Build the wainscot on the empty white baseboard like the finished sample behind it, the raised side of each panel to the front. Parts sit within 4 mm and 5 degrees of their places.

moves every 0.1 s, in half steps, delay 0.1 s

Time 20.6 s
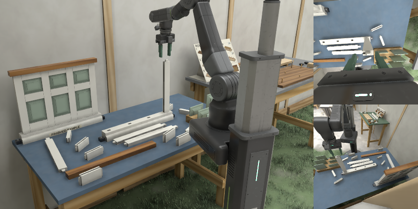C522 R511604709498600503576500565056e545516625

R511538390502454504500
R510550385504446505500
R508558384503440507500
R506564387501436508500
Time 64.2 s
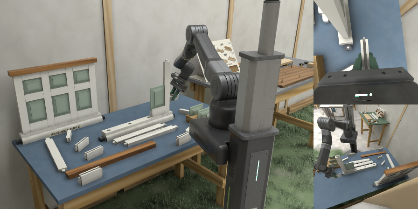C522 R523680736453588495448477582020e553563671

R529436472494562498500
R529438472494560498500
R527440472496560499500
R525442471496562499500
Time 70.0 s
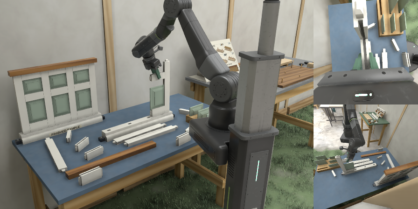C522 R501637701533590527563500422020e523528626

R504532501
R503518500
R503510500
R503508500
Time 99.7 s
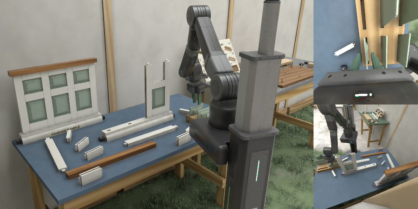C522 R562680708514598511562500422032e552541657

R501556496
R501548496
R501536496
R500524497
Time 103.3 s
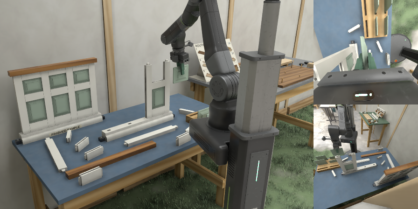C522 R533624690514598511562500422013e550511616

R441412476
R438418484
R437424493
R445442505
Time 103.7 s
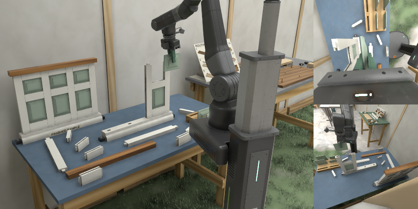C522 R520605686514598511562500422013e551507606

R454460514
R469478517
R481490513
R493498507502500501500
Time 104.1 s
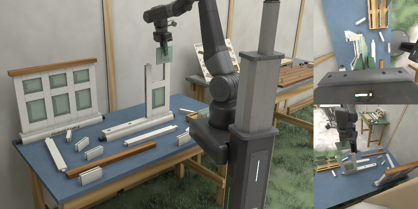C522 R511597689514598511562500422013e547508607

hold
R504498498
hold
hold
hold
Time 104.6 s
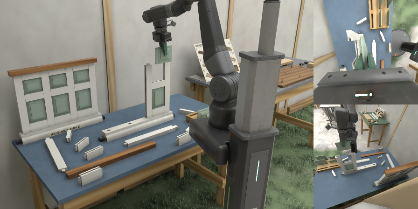C522 R510597689514598511562500422013e547508608

hold
R504498498
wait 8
R493498510
R484498523
R474502533
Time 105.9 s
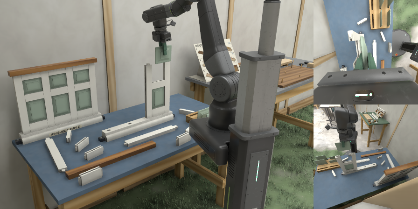C522 R509597691513598511562501422013e546509609

R472502537
R475502532
R481502523
R490502515
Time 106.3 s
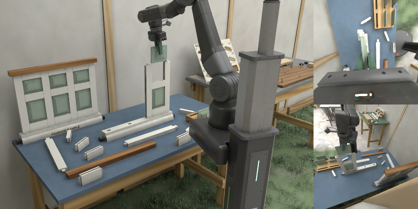C522 R503598699514598511562500422013e541513615

R495502507
R499504502
R500506500
R503508500
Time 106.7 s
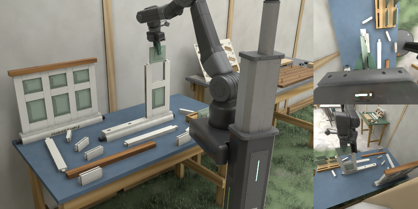C522 R501599700514598511562500422013e539515617

R504510498
R502514497
R501520498
R501528498
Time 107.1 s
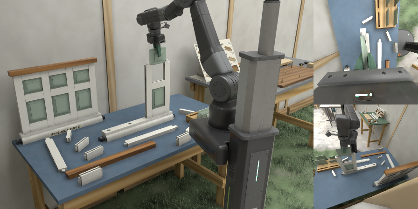C522 R501602700514598511562500422013e538515618

R503538500
R503550500
R504562498
R501566498
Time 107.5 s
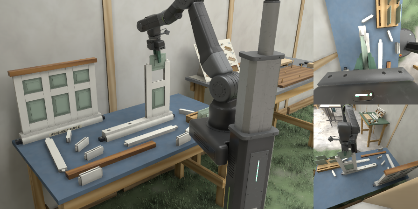C522 R502612701514598511562500422013e536517620

R501562498
R501550498
R503538500
R502526497
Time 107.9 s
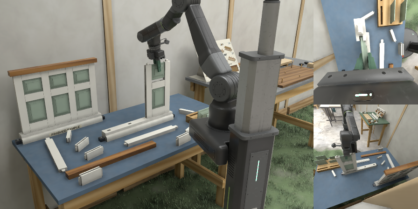C522 R501625701514598511562500422013e533521624

R502520497
R501512498
R503508500
R503506500
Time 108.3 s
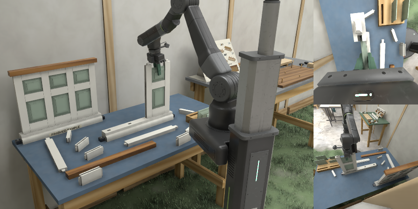C522 R501630700514598511562500422013e532522626

R503504500
hold
hold
R501506498500500500516
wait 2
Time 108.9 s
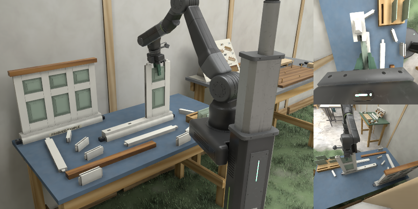C522 R501630700514598511562500422013e531523626

R503504500
hold
hold
R502488497
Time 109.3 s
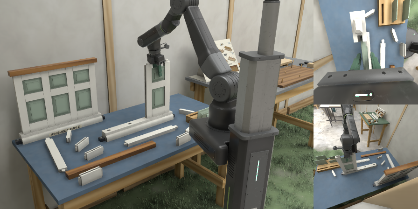C522 R502631701514598511562500422029e531523626

R501472498
R501450498
R501428498
R510422490500496500500
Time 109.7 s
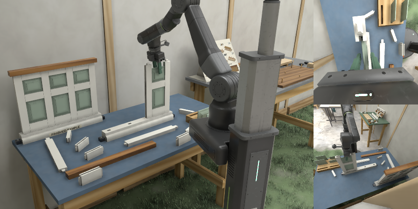C522 R501625701514598511562500422029e533521624

R522426476500490500500
R535442461501484498507
R546460449501476498500
R554482457500470500500
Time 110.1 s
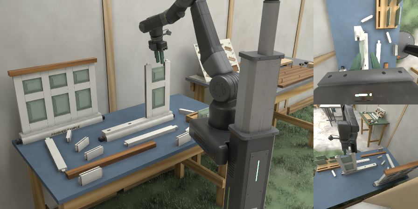C522 R505610696513598513568501426029e540514616

R565504484500470500500
R569524519501464498500
R575538550501454498500
R574548572501446498500
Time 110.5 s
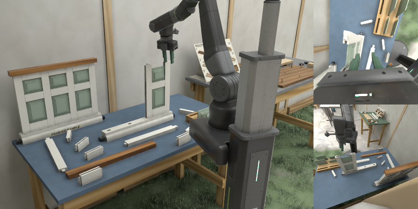C522 R519610692510598516584501445036e549509610

R572554585503438500500
R567560586504434498500
R560568581504432498500
R552580573504432501500
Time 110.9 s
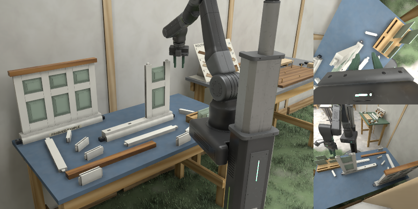C522 R534622710502598520599500488036e552514623

R544590563504432501500
R536602550504432501500
R527612541504432501500
R521620532504434501500
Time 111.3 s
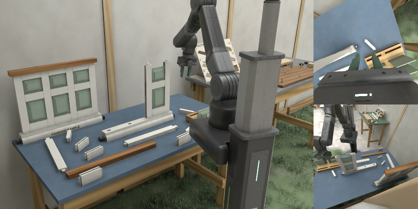C522 R544642724491597521592501538036e555525642

R517624524503438502500
R512620514503446502500
R507610507502454501500
R503592502502464501500
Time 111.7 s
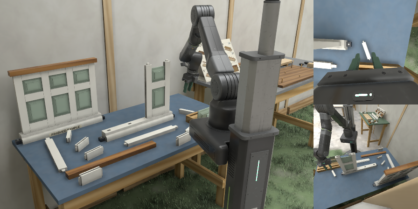C522 R548670730481597516565501576036e557543659

R500574500502476501500
R501552498503486500500
R501534498
R501520498500500500500
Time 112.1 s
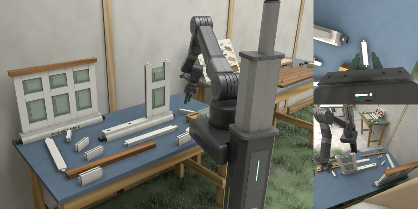C522 R548687731477597513549500587036e557555668

hold
hold
hold
hold
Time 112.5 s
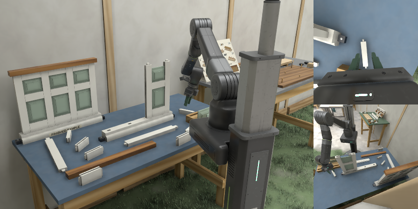C522 R549690731477597513549500587036e557557669

hold
R497498498
hold
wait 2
R498508496
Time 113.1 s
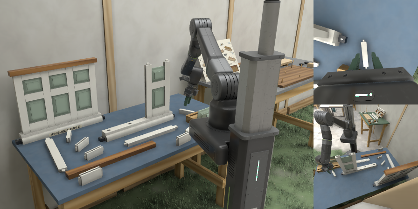C522 R548690731477597513549500587036e557557669

R497522493
R496536492
R496544495
R498546496
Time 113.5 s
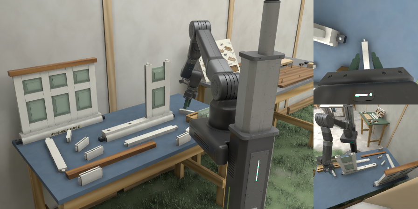C522 R548696730477597513549500587036e556561670

R498540499
R498530499
R500518497
R500508497
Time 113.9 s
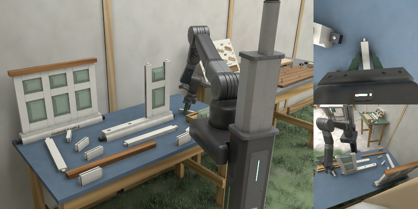C522 R547704730477597512549500587036e555568673

hold
hold
R501498498500500500465
hold
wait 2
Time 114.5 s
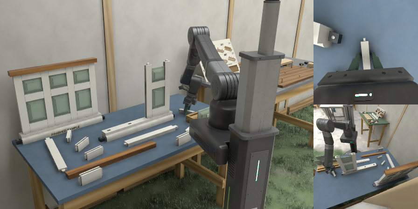C522 R547705730477597512549500587028e555569674

hold
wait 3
R498480499
R498460499
R500436497500510500500
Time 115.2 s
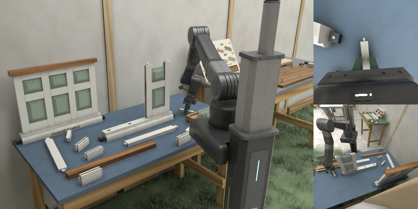C522 R547703730477597513549500587020e555567673

R501416496500522500500
R499390494502536501500
R497374493502548501500
R495368489502556501500
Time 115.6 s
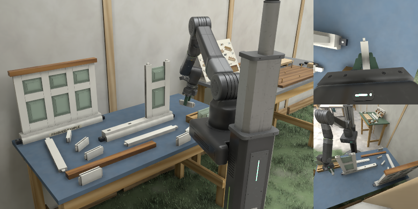C522 R547685730479596517562500578020e555552666

R494368484502560501500
R490372476502564501500
R489376468502568501500
R483382459502570501500
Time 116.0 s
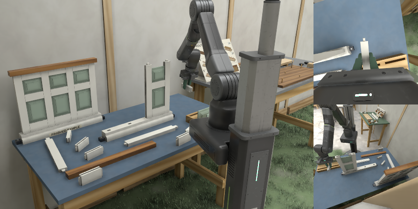C522 R546656726488596526590500543020e554531649

R478388448502570501500
R471400433502568501500
R464412419502568501500
R457430404503568500500
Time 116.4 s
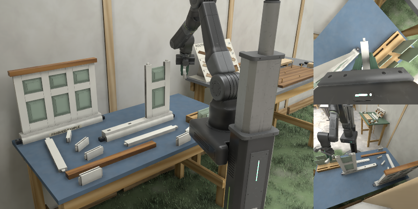C522 R541632715502595530600500492020e552516628

R448446396501568498500
R438452403500562500500
R430452419502554501500
R427452451500546500500
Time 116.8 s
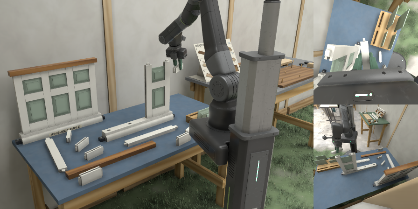C522 R529618694517595527584500446020e550508611

R428454484500538500500
R438466512500528500500
R452474527500518500500
R469482527
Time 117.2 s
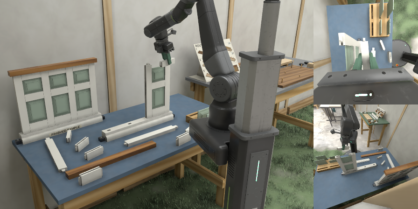C522 R514609689525594522565501424020e544509608

R483488517
R494494508
hold
hold
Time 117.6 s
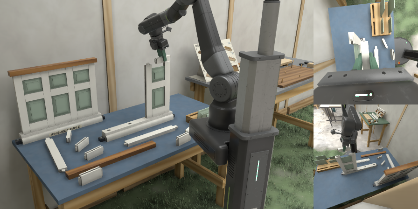C522 R509606693525594521562500422020e540512611

R501498498
hold
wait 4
R494498508
R486498517
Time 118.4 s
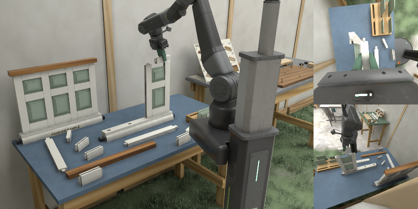C522 R509606693525594521563500422020e540512612

R480500525
R479500530
R483502527
R488504521
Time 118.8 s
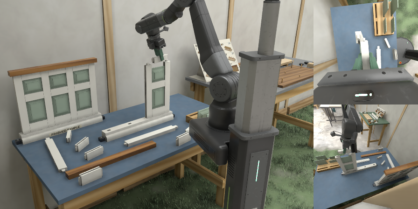C522 R505606699525594521562500422020e536515616

R492502511
R497500505
R502504501
R503508500
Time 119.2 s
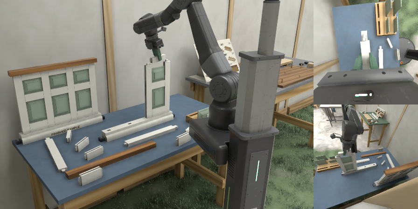C522 R502607702525594521562500422020e534517618

R503510500
R501508498
R496504495
R494500491
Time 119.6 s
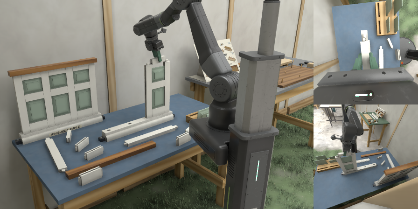C522 R502610702525594521562500422020e534518619

R497502493
R500504497
R503506500498500503500
R504506501495500507500
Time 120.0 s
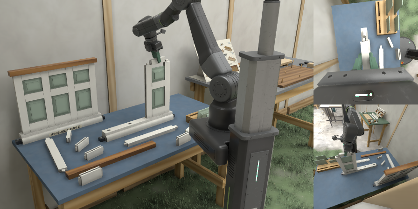C522 R501611701525594521563500422020e533518619

R504508501494500508500
R504510501495500507500
R503512500497500505500
R502514497
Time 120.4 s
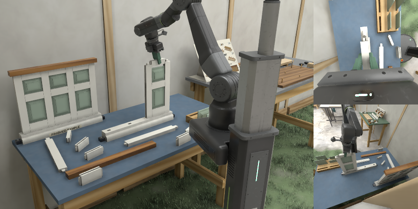C522 R501613702521596517562501422020e534519620

R502516497
R503516500
R503514500
R501512498
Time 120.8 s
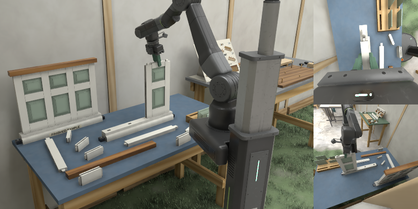C522 R501616702520597517563501422020e533519621

R502506497
hold
hold
hold
